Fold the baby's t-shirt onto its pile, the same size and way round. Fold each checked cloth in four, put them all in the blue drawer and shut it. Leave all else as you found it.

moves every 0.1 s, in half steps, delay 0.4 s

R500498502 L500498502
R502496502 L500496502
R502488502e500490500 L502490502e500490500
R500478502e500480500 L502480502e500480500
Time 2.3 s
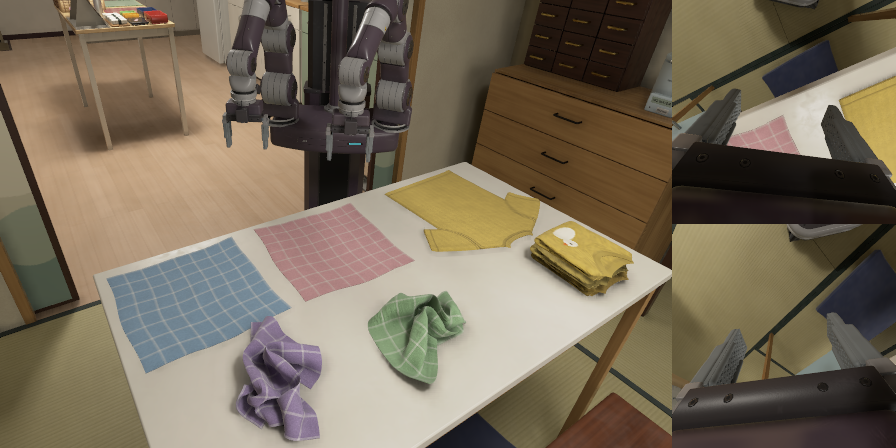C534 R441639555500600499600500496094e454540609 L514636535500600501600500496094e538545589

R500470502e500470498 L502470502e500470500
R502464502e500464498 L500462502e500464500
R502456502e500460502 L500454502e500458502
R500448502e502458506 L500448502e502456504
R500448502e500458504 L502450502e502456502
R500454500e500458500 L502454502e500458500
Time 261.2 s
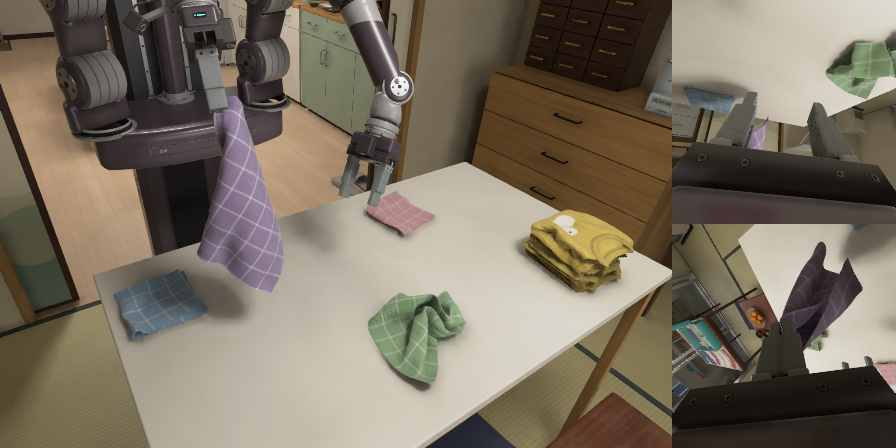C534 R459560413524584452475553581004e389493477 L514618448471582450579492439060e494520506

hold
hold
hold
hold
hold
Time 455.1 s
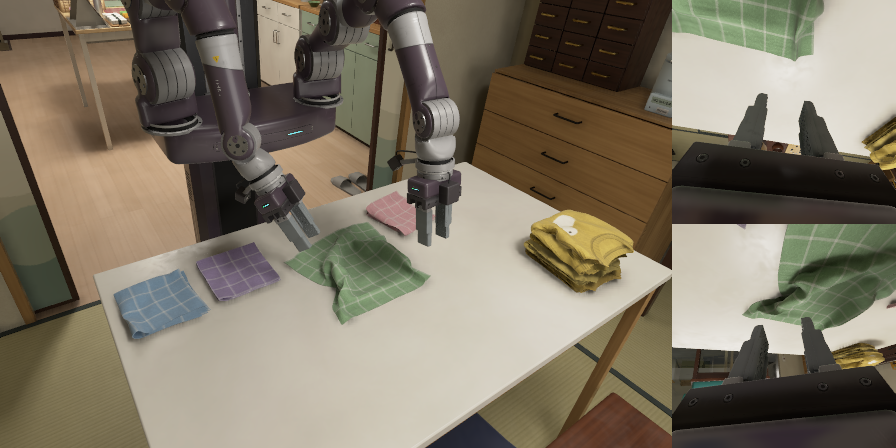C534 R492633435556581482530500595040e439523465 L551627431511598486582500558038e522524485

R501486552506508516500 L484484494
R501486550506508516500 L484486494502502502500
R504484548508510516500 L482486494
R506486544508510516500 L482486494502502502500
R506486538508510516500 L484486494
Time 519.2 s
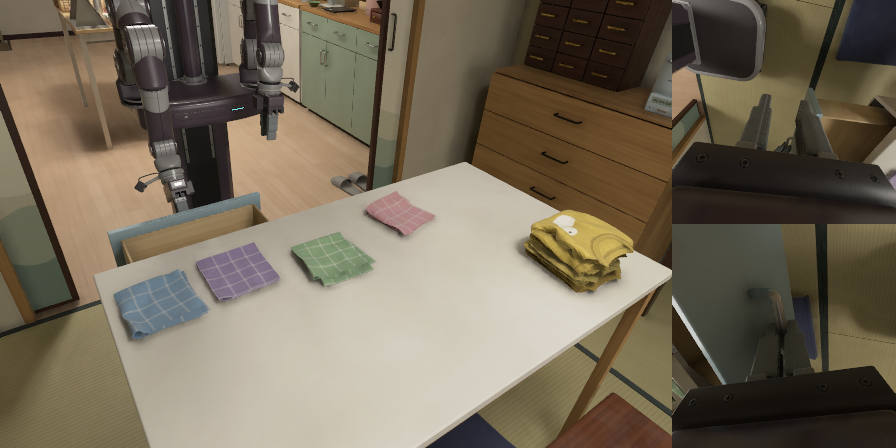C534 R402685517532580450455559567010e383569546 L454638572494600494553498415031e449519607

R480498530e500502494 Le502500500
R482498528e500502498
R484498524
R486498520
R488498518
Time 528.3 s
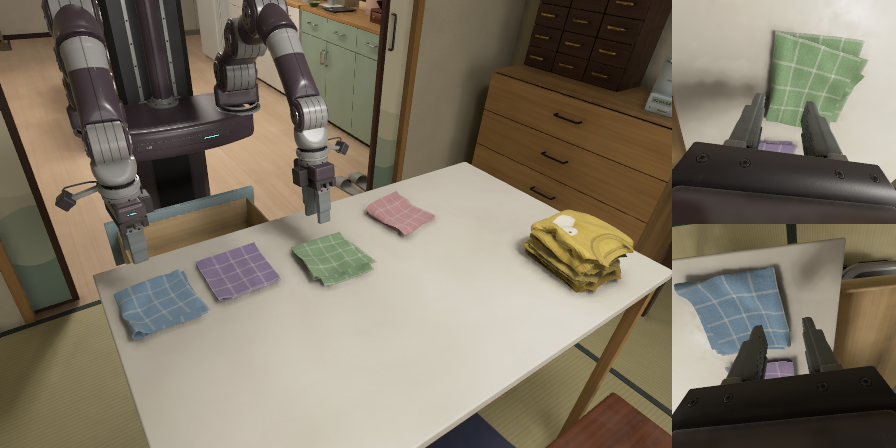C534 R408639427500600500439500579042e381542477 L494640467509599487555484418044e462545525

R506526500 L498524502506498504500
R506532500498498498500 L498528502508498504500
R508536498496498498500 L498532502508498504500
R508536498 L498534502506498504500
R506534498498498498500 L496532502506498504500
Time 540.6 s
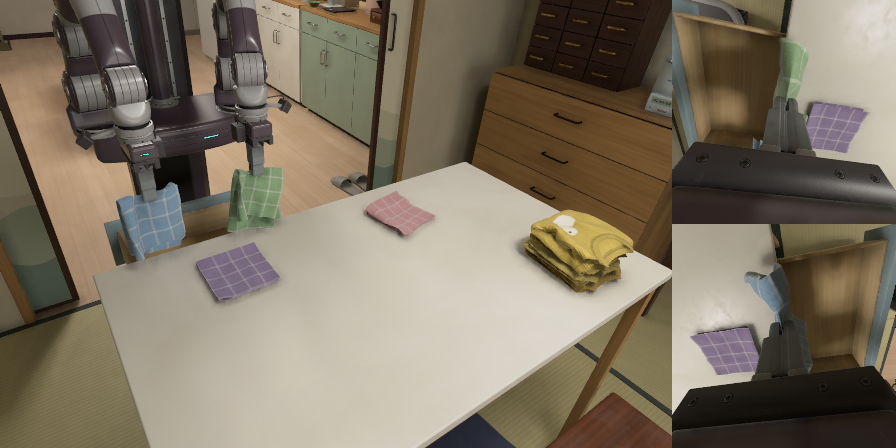C534 R407625456501600499444501583003e375523499 L456625488501600499554499416003e442525541

R498506518 L478508510
R498504512 L486504506
R500500508
R500498504
hold
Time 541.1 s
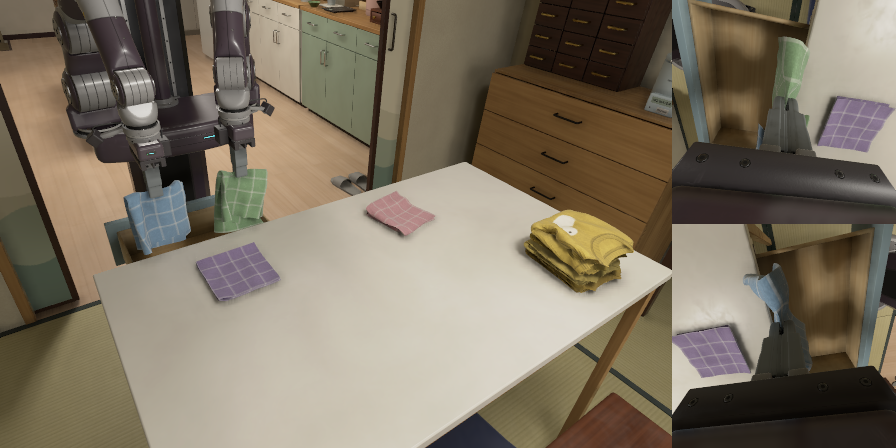C534 R407628465500600500446500584003e376522503 L446628492500600500553500415003e438524542

hold
hold
hold
hold
hold
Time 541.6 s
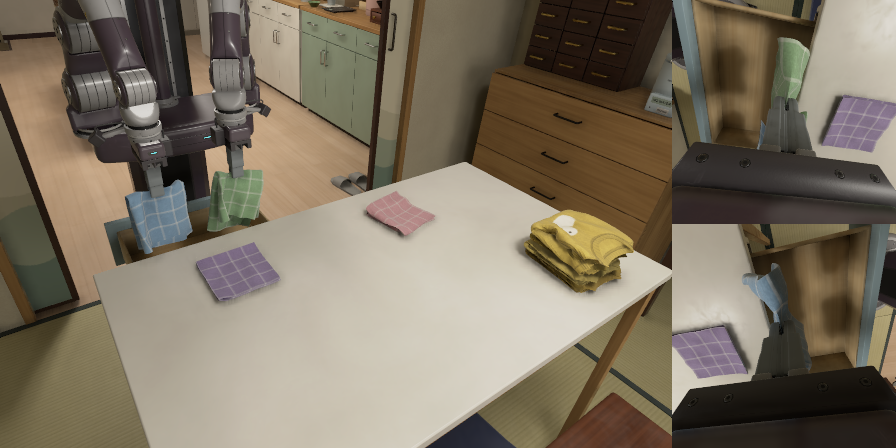C534 R407629466500600500446500584003e376521503 L445629493500600500553500415003e438524542

hold
hold
hold
hold
hold
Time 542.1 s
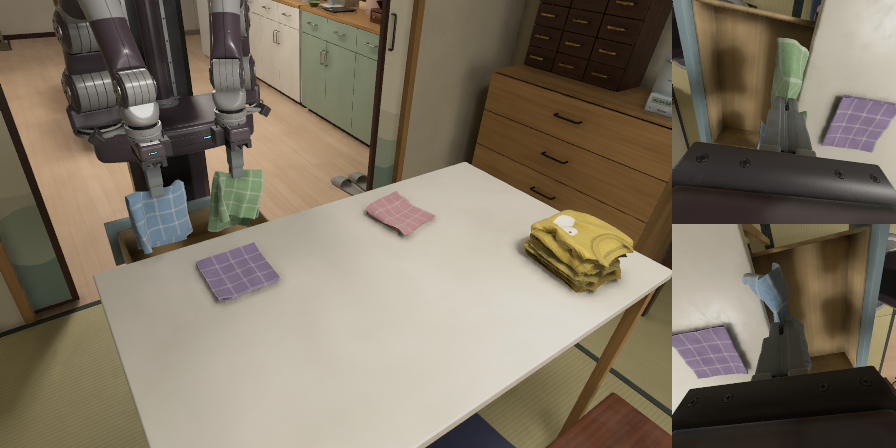C534 R407629466500600500446500584003e376521503 L445629493500600500553500415003e438524542

hold
hold
hold
hold
hold
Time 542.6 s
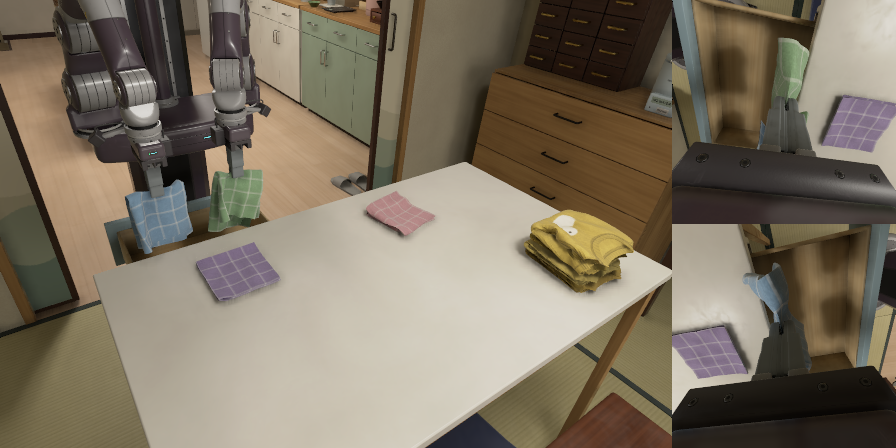C534 R407629466500600500446500584003e376521503 L445629493500600500553500415003e438524542

hold
hold
hold
hold
hold
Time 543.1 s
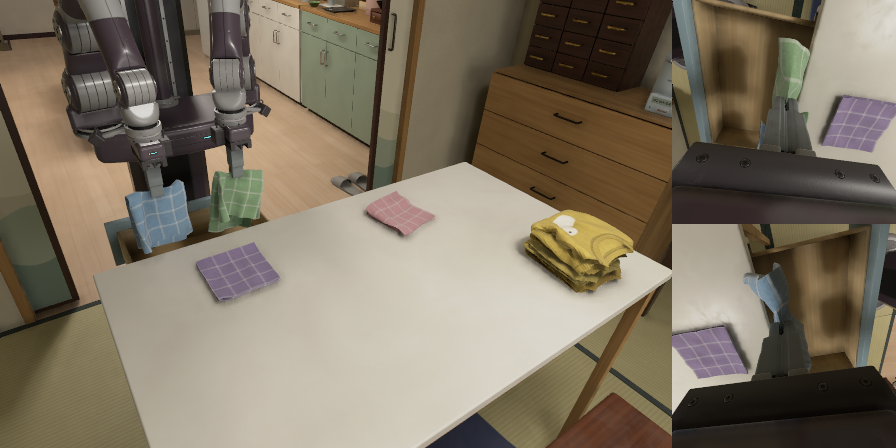C534 R407629466500600500446500584003e376521503 L445629493500600500553500415003e438524542

hold
hold
hold
hold
hold
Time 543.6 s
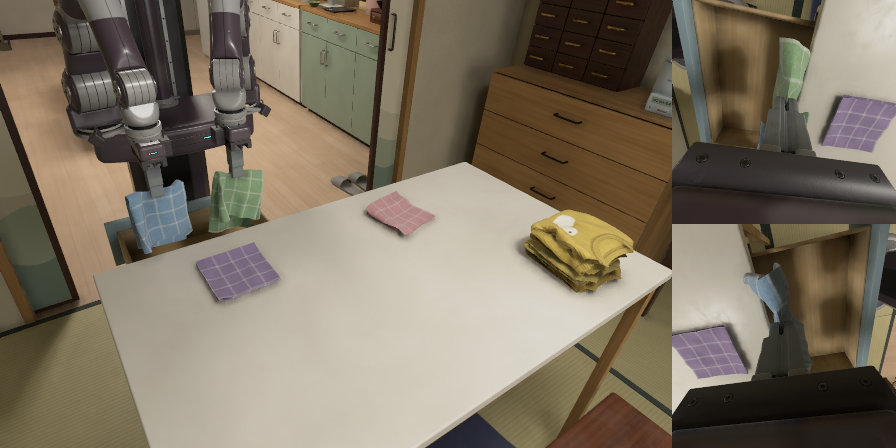C534 R407629466500600500446500584003e376521503 L445629493500600500553500415003e438524542

hold
hold
hold
hold
R498502508 L494502506
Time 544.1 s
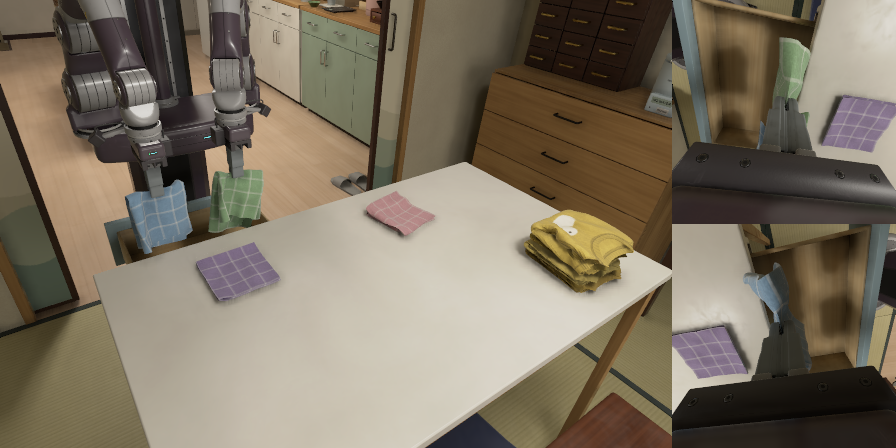C534 R407629466500600500446500584003e376521503 L445629493500600500553500415003e438524542

R494506514 L488506510
R492510520 L482510516
R492514522500502500500 L480514518
R492516522 L482516516
R494518516 L486518512
R498520508 L494522506
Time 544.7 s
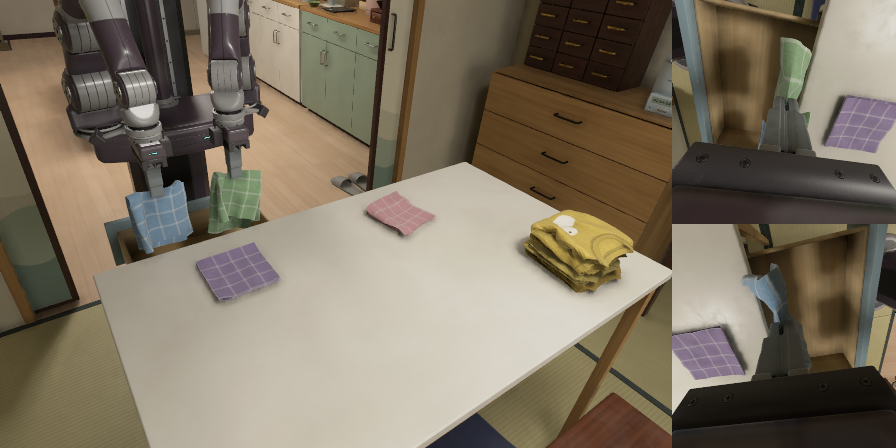C534 R406630469500600500446500584003e376521504 L443630494500600500553500416003e437524543

R500522502 L500524500
R502526496 L502526498
R504528494 L504526496
R504528494 L504530494
R504530494 L506532492
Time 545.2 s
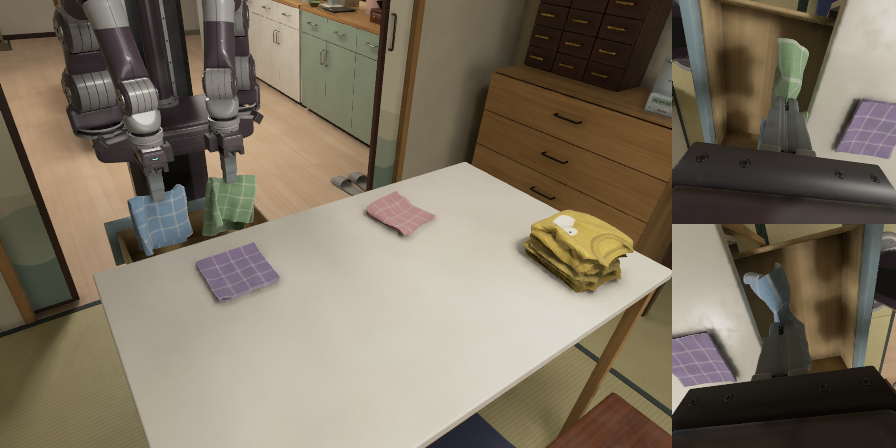C534 R405635472500600500447500585003e377522503 L440635497500600500553500415003e436525541

R506530492 L506530492
R506530492 L506528492
R506528490 L506528492
R508526488 L508528490
R508526488 L508528488
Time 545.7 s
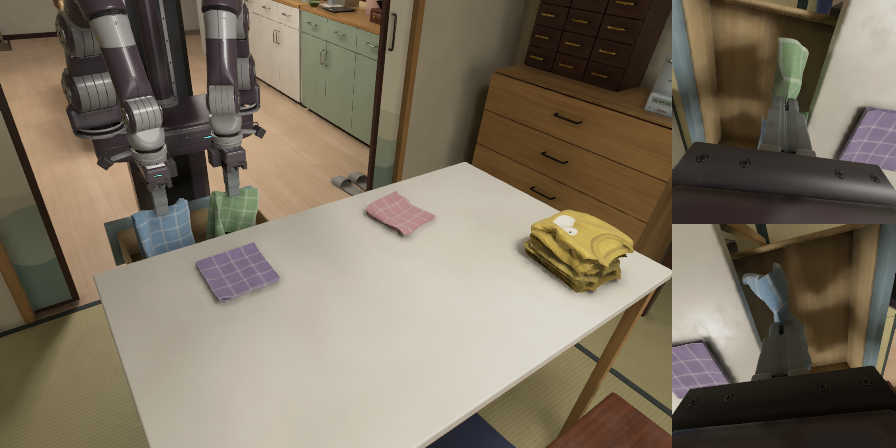C534 R407645469500600500447500585003e383528496 L442645494500600500554500416003e437531534

R508528488 L508526486
R508528490 L508526490
R506526494 L506526494
R500526502 L500526502
R494526508 L494526508
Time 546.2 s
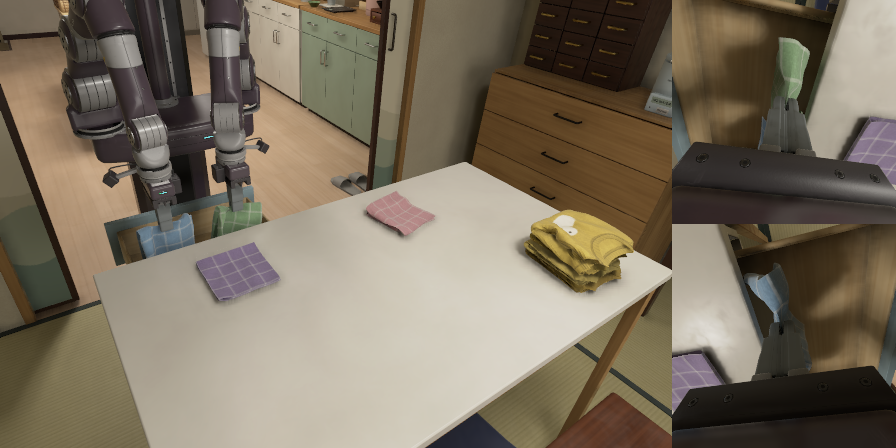C534 R408652466500600500447500585003e386533492 L443652491500600500553500415003e439536529

R490526514 L490528516
R488526518 L488528518
R488526522 L488528520
R486528524 L486528524
R484528526 L484528526
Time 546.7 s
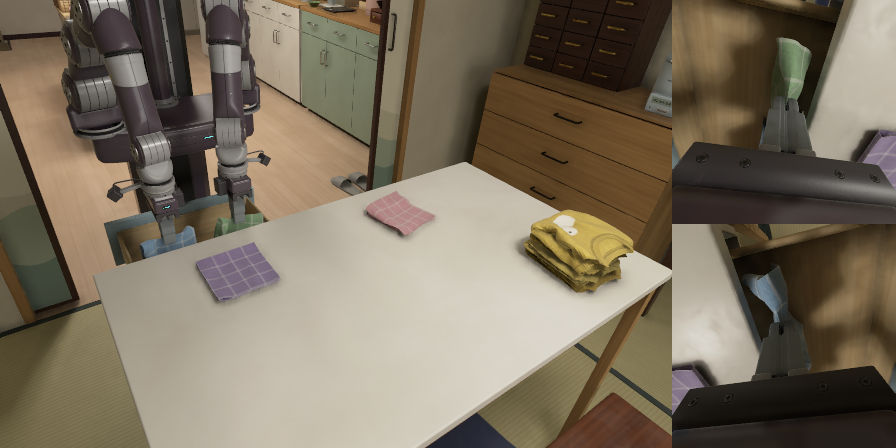C534 R408661466500600500447500585003e390540487 L443661491500600500554500416003e439542523

R482528528 L482528528
R482526528 L482526528
R482526528 L482526530
R484524526e516518488 L482524528500502502500e496510498
R484524526e512510494 L484524526e492516484
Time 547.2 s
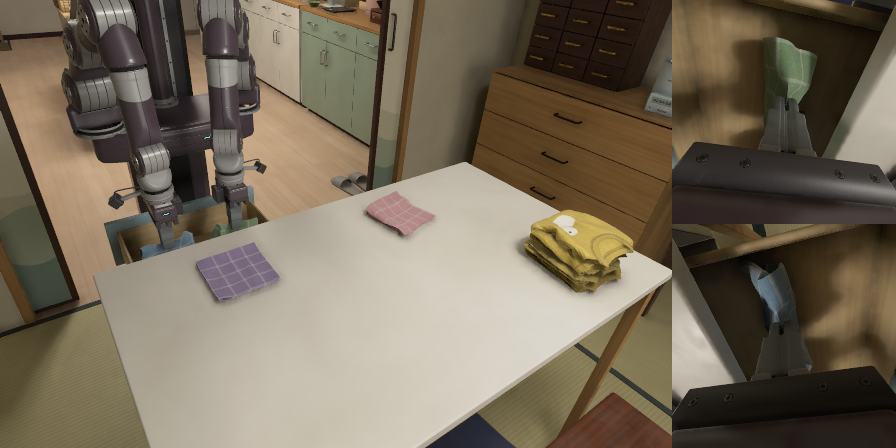C534 R405669472500600500447500585003e393544485 L440669497500600500553500415003e437547521

R486522524 L486524524500500500500
R486522522 L484524524
R486522522 L484520524
R484522524 L484522526
R486522522e504512500 L484522524e488520484
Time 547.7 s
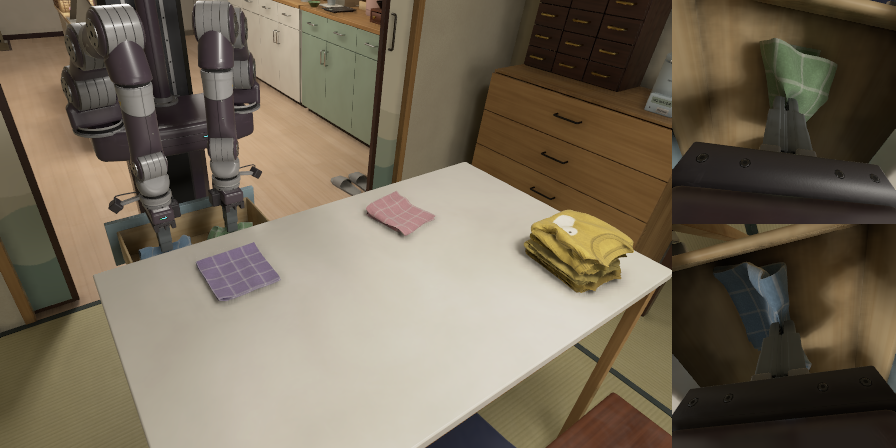C534 R401676479500600500447500585003e396548484 L436676504500600500553500415003e436550518

R486520522 L486522522
R488520520 L486520522
R488518520 L488518522
R490514516 L490514518
R492510512 L490512516
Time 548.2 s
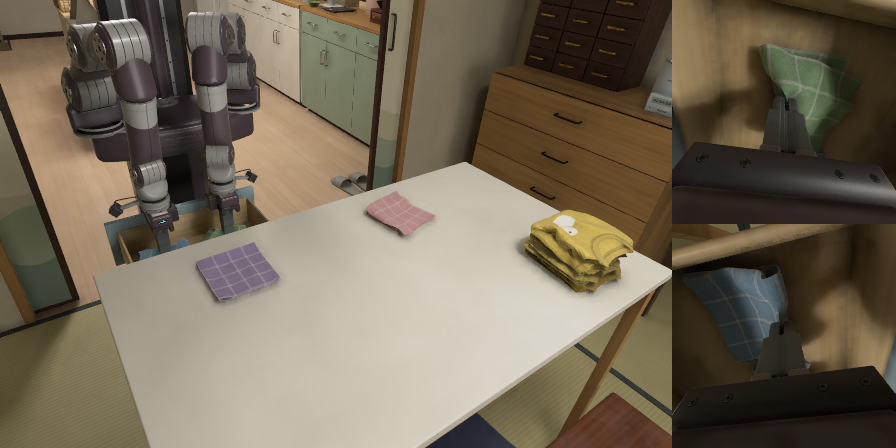C534 R397682484500600500447500585003e398555483 L432682510500600500553500415003e432555515

R494508510 L492508512
R496506508 L496504508
Re516506490
L500500502
Re512502492
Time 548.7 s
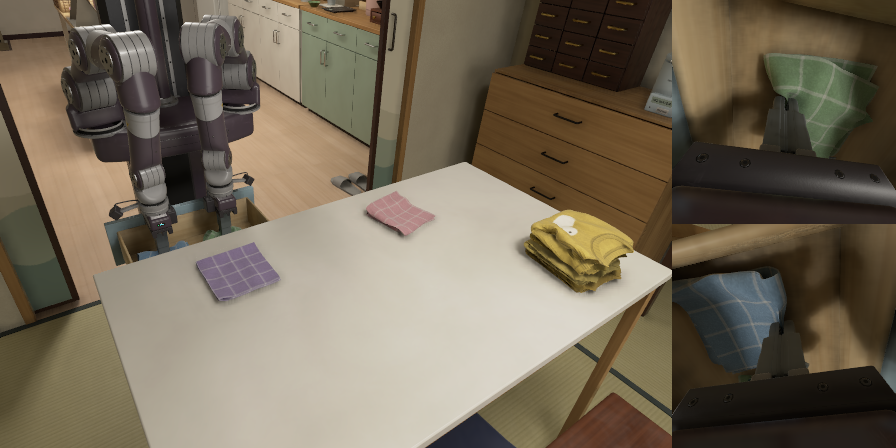C534 R394687489500600500447500585003e400560483 L429687515500600500553500415003e429560513

hold
hold
hold
R500504502 L498504502
R498508504 L498508504
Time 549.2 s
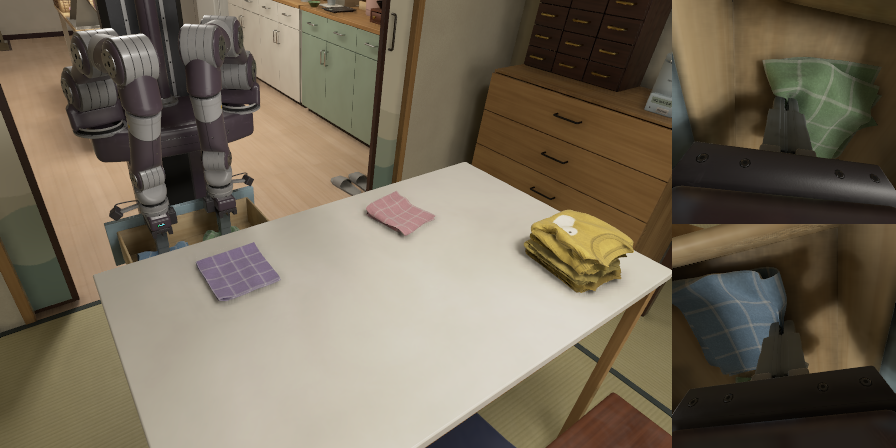C534 R394688489500600500447500585003e401561482 L428687515500600500553500415003e428561513

R498510504 L498512504
R498510504500500500510 L498512506500500500510
R496508506500500500506 L496508508500500500506
R494504510500500500516 L496502506500500500509
R494500512 L498500506
R494498512500500500510 L498500506500500500519
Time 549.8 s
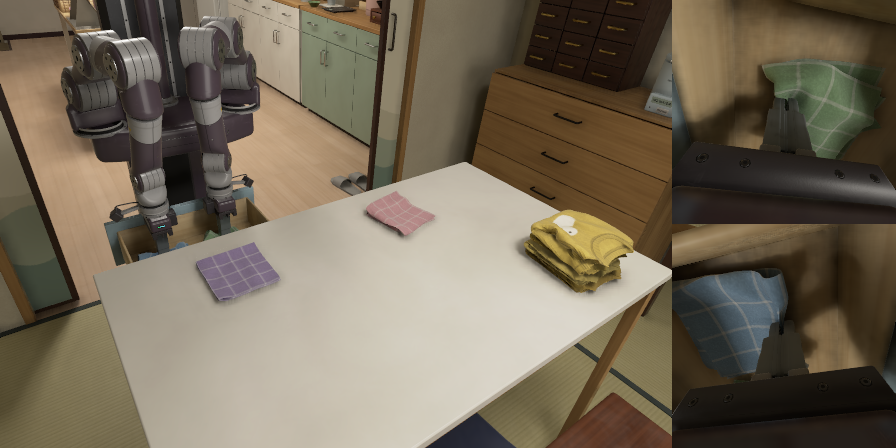C534 R394689489500600500447500585003e402563481 L428689516500600500553500415003e428563512

R494498508 L498500504
R496498506 L498498502500500500503
R498492504 L498492502
R500484502 L500482500
R500472502 L500472500
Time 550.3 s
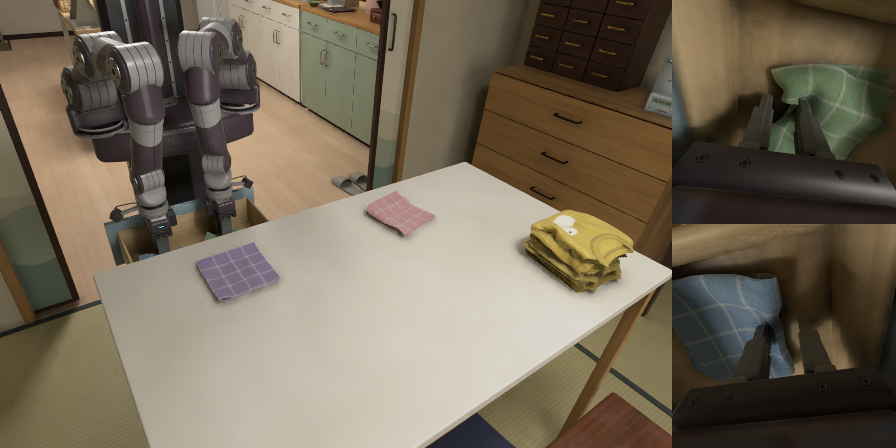C534 R393690492500600500447500585035e403565482 L427691517500600500553500415028e427564512

R500464500500500500504 L500464500500500500503
R502460500 L500460500
R502460500 L502460500
R504462496 L506460498
R506462492 L510460496500500500504
